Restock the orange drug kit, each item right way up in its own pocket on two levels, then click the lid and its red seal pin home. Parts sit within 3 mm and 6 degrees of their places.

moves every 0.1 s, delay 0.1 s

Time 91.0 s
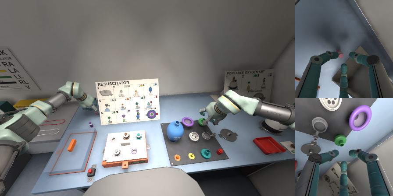C540 R591618354514587548479455587031t500476647i520512646m480512647e638562282 L403637385505594534512465593033t500524647i521488647m479488647e395575294

hold
hold
L499504499
L498511499
L499520498
L499525498
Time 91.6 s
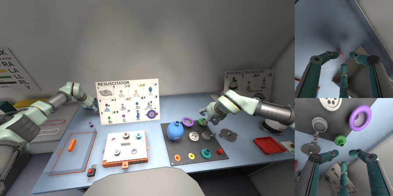C540 R591618354514587548479455587031t500476647i520512646m480512647e638562282 L403638385505594534512465593033t500524647i521488647m479488647e396576294

L500523498
L500518498
hold
L500503498
hold
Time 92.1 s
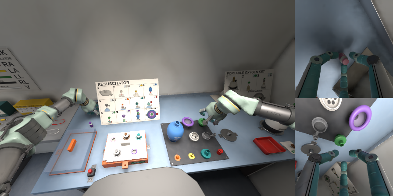C540 R591618354514587548479455587031t500476647i520512646m480512647e638562282 L403648384505594534512466593033t500524647i521488647m479488647e398580294

hold
L499500499t500495500i495503500m505503500
hold
Lt500495500i495503500m505503500
L500499498t500495500i495503500m505503500
Lt500495500m504502500
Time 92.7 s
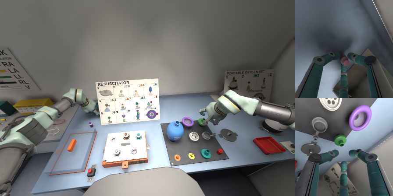C540 R591618354514587548479455587031t500476647i520512646m480512647e638562282 L403648385505594534512465593022t500519647i516491647m484491647e398581294

L500498498t500498499i496502498m504502498
L500494498t500497497i494503496m506503496
L500488497
L499478491
L498470482t500497500m505502498
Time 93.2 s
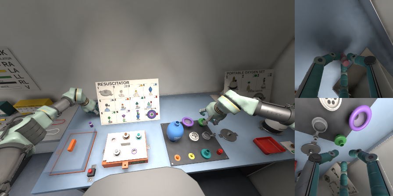C540 R591618354514587548479455587031t500476647i520512646m480512647e638562282 L403646384505594534512465593018t500517645i514492646m485492646e398580294

L498465466
L501466452t500497499
L505470441499500500500
L511475437
L518480436
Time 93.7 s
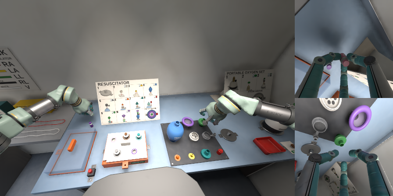C540 R591618354514587548479455587031t500476647i520512646m480512647e638562282 L404633368504594535512465593018t500517646i514492646m485492646e382574281

L525484437
L533487440
L539490443
L546492449
L551495454
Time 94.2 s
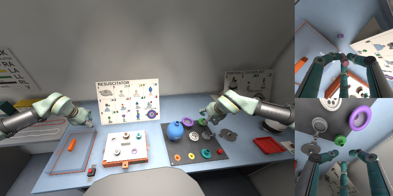C540 R591618354514587548479455587031t500476647i520512646m480512647e638562282 L417627342504594534512465593018t500517646i514492646m485492646e371570267

L557498461
L560500467
L559502475
L554503481
L545506488
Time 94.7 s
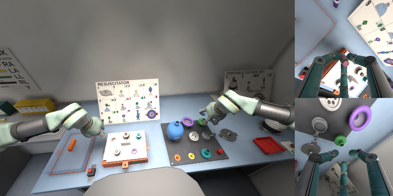C540 R591618354514587548479455587031t500476647i520512646m480512647e638562282 L439627329504594534512466593018t500517646i514492646m485492646e376573274

L536507492
L522509496
L511509497
hold
hold
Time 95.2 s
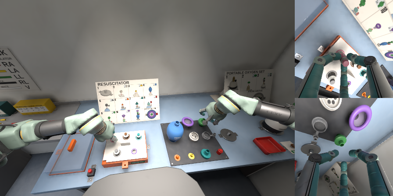C540 R591618354514587548479455587031t500476647i520512646m480512647e638562282 L454631326504594534512466593018t500517646i514492646m485492646e384577284

L499500499
hold
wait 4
L498499499
hold
hold
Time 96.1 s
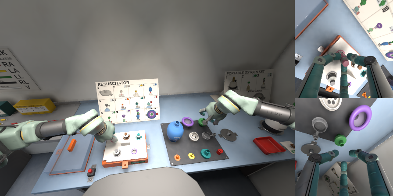C540 R591618354514587548479455587031t500476647i520512646m480512647e638562282 L454631326504594534512466593018t500517646i514492646m485492646e385577283

hold
L499500499498500501500
L499502499495500501500
L500504499494500502500
L500506499494500501500
L500506498496500501500
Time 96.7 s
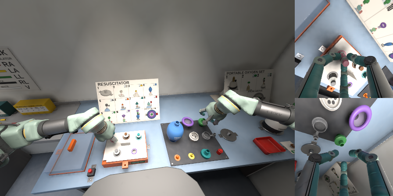C540 R591618354514587548479455587031t500476647i520512646m480512647e638562282 L454632326503596529513471595018t500517646i514492646m485492646e385577284

L499507498
L499508498
L499509499
L499508499i495501498
L499508499
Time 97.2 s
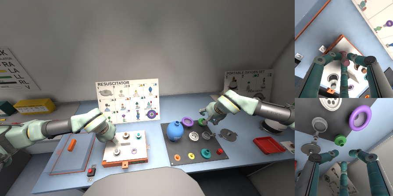C540 R591618354514587548479455587031t500476647i520512646m480512647e638562282 L454636325503597526513474596018t500518646i514493646m485492646e386578285

hold
hold
hold
hold
L499500498t500497499i497501499m504501499
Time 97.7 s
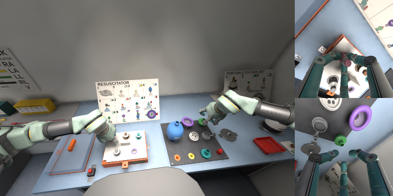C540 R591618354514587548479455587031t500476647i520512646m480512647e638562282 L454637326503597526513474596018t500518646i514492646m485493646e386580285

L499498499t500499500i499501500m502501500
L499496498t500502500i501500500m499500500
L499494499t500503500i502499499m498499499
L499490499t500504500i503498499m497498499
L499486499
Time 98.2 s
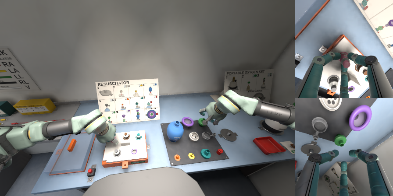C540 R591618354514587548479455587031t500476647i520512646m480512647e638562282 L453637325503597526513474596022t500520646i516491646m484492646e386579284

L499476499501500500500i503498501m497498501
L497468501503500500500m498498501
L482470511508497501500
L465479522513494502500
L450492531514492503500i501499500
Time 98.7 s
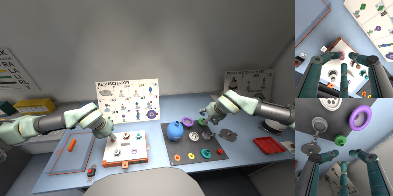C540 R591618354514587548479455587031t500476647i520512646m480512647e637562282 L450626327501595531511469594028t500522646i519489646m481490646e385573285

L445500534513491504500t500501500
L444507535509491504500m500499500
L444510536506490503500
L445512537501491501500
L445513536496491498500
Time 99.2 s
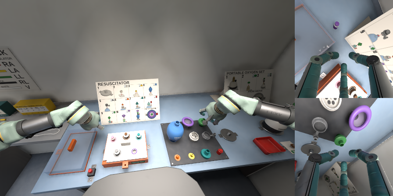C540 R591618354514587548479455587031t500476647i520512646m480512647e638562282 L427628343491589544501456590030t500523646i520489646m481489646e376573275

L450514533491493496500
L455515529488494494500
L467514522488496494500
L478512515490497495500
L489510507493498496500
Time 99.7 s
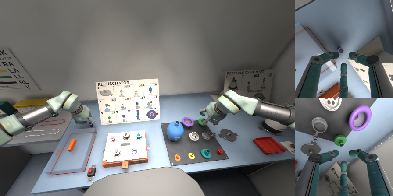C540 R591618354514587548479455587031t500476647i520512646m480512647e638562282 L407635355494595530489470595030t500523646i520489646m481489646e377574275

L496506502495499498500
L499503500
L500500499499500500500
hold
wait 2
L499504498
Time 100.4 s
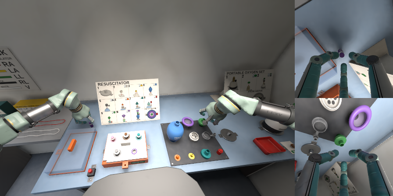C540 R591618354514587548479455587031t500476647i520512646m480512647e638562282 L405637357497597524487476596030t500523646i520489646m481489646e379574277

L499511498
L499519498
L499523499
L499521499
L500516499
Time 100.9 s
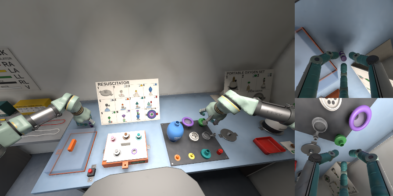C540 R591618354514587548479455587031t500476647i520512646m480512647e638562282 L405644356497597524487476596030t500523646i520489646m481489646e380577277

L500508499
hold
hold
hold
Lt500497500i497502500m503502500
L500499499t500490500i491505500m504503500
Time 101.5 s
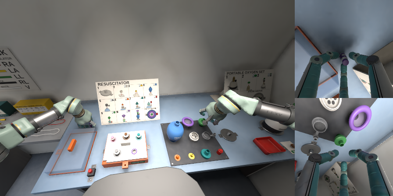C540 R591618354514587548479455587031t500476647i520512646m480512647e638562282 L405647356497597524487476596030t500523646i520489646m481489646e380580277

hold
Lt500496500i496502500m504502500
Lt500498500i498501500m504502500
L500498499t500498499i497502499m502501499
L500494499t500495498i494504497m505503497
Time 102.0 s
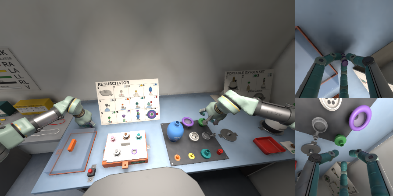C540 R591618354514587548479455587031t500476647i520512646m480512647e638562282 L405647356497597524487476596016t500515647i513492647m485491647e380580277

L500487499t500497499i495503498m503502498
L502475498500501500500t500497499i496502498
L506466495500503500500
L522464487500509500500
L538468477499516500500
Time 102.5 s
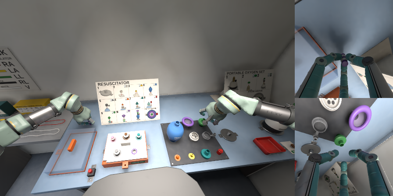C540 R591618354514587548479455587031t500476647i520512646m480512647e638562282 L406639356497597524489476596015t500514646i512493647m485492646e379576277

L552473470498521501500
L556476467498522501500m504502498
L558478467498522500500t500496498i495503497
L558480466498522500500m505503497
L558481465498522499500
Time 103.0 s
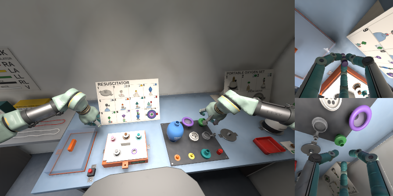C540 R591618354514587548479455587031t500476647i520512646m480512647e638562282 L429628344503597522519477596014t500514646i512493646m485492646e378570278

L559483464499522499500
L558485464499522499500
L559487463499523499500
L558489463500522499500
L559492462500522499500
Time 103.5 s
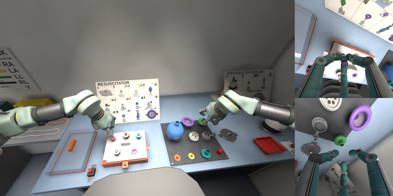C540 R591618354514587548479455587031t500476647i520512646m480512647e638562282 L455622329511598519549478584014t500514646i512493646m485492646e384568286

L558495462501522498500
L556497462501522498500
L551503464501520498500
L543508469501517499500
L527518479
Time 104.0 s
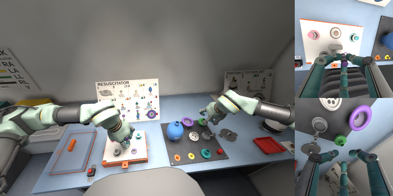C540 R591618354514587548479455587031t500476647i520512646m480512647e638562282 L480621314518597516573476564014t500514646i512493646m485492646e398568297

L512525489500505499500
L502525496
L499517499
L499508499
hold
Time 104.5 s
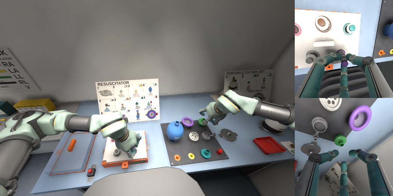C540 R591618354514587548479455587031t500476647i520512646m480512647e638562282 L485630310520597515577476559014t500514646i512493646m485492646e404575300

L499500499
hold
hold
L499503500499500503500
L498507500498500505500
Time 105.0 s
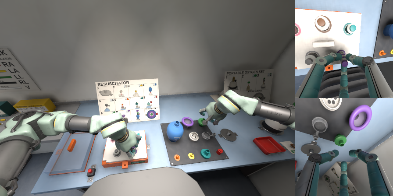C540 R591618354514587548479455587031t500476647i520512646m480512647e637562282 L485631310520597515577476559014t500514646i512493646m485492646e403576299

L499509500498500505500
L499509499
L500508499
L499509498
L499508499m505502498
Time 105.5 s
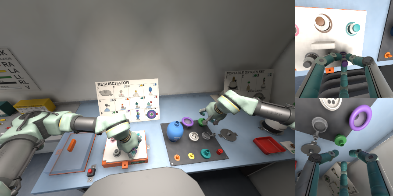C540 R591618354514587548479455587031t500476647i520512646m480512647e637562282 L485635311515598512578481559014t500514646i512493646m485492646e406576301

L499506499
hold
hold
hold
Lt500497499i497503498m503502499
L499497499t500499500i499501500m501501500
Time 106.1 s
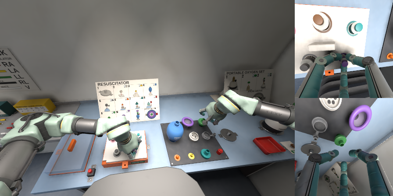C540 R591618354514587548479455587031t500476647i520512646m480512647e637562282 L485637311515598513578481559014t500514646i512493646m485491646e406578300

L499496499t500501500i501500500m499500500
L499494499t500502500i502499500m498499500
L499491499t500503500i503498500m497498500
L498487499t500504500i503498500m497498500
L491481499502501501500t500504500i503498500m499499500
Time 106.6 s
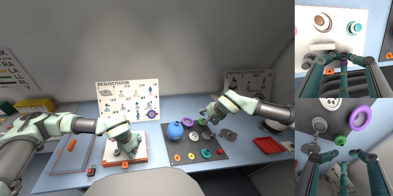C540 R591618354514587548479455587031t500476647i520512646m480512647e637562282 L485636311515598513578481559019t500516646i514492646m483490646e406577300

L482476500503503501500t500503500
L466475501508506502500i502499500
L451478502511508503500t500501500
L440484502513510505500
L436488502512511507500
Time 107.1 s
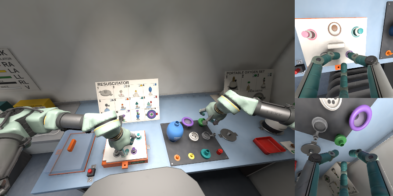C540 R591618354514587548479455587031t500476647i520512646m480512647e637562282 L475627311513597519582478553026t500520647i518490646m481489646e397569296

L435491503510511508500
L435493504509511509500
L435494504507510509500
L434496503506510509500
L434497503504511508500
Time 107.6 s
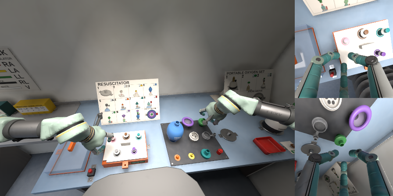C540 R591618354514587548479455587031t500476647i520512646m480512647e638562282 L447623313506594532592482536026t500521646i518490647m482489646e376561276

L434499504504511508500
L434500504503511506500
L435502504504511505500
L439503503504511503500
L446505503504510501500
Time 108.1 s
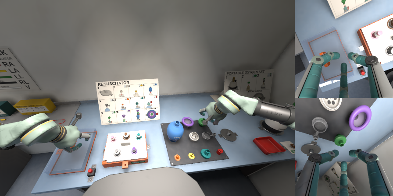C540 R591618354514587548479455587031t500476647i520512646m480512647e638562282 L419623315502593537598490519026t500521646i518490647m482489646e362558250

L456506502504508500500
L466507502504507499500
L478508501503505498500
L488508500
hold
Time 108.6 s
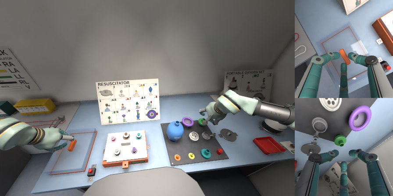C540 R591618354514587548479455587031t500476647i520512646m480512647e638562283 L401626316507591541599490507026t500521646i518490647m482489646e359558233

hold
hold
hold
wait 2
L502499499
hold
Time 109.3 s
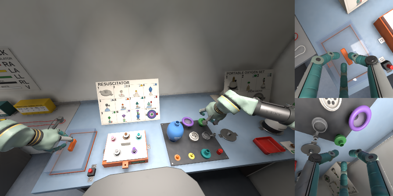C540 R591618354514587548479455587031t500476647i520512646m480512647e638562283 L399628316508590542599488506026t500521646i518490647m482489646e359559232

hold
hold
L500504499500500499500t500502500i501499500m499499500
L500510498
L499519498i501499500
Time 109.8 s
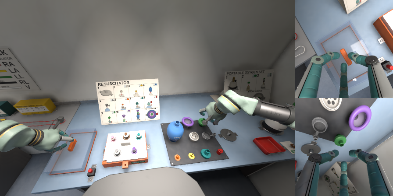C540 R591618354514587548479455587031t500476647i520512646m480512647e638562283 L399629316509590542599488506027t500522646i518489647m481489646e359559232

L500523499
L500521499
L500516499
L500508499
hold
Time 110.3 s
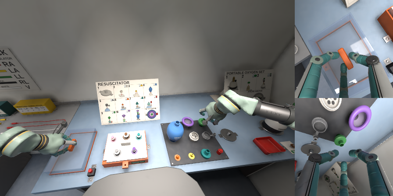C540 R591618354514587548479455587031t500476647i520512646m480512647e638562282 L399637316509590542599487506029t500523647i519489647m481488646e359561233

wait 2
L500500499t500495500i496503500m504503500
hold
Lt500495500i496503500m504503500
Lt500499499i498501499m502501499
Lt500495498i494504497m506504497
L501499499t500492496i490506494m509506495
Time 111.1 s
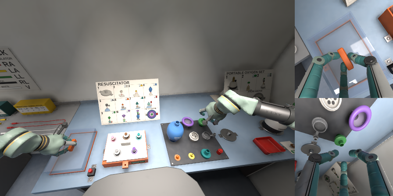C540 R591618354514587548479455587031t500476647i520512646m480512647e638562283 L399638316509590542599487506023t500520647i517490647m484490647e359562234

L501494499i491506495
L501489500500499500500t500492497i492506496m508506496
L499483503499495500500
L498481507497490500500m506505497e501493512
L496479511496484499500m504504497e503491519
